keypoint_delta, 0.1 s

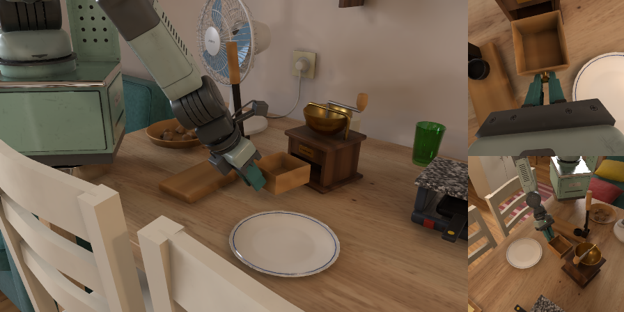R 45 376 727, 46 82 34, 60 0 -80, 16. Camera 1183, 0 41 91, 100 -1 0

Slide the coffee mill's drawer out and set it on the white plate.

R498489494510500488491501514
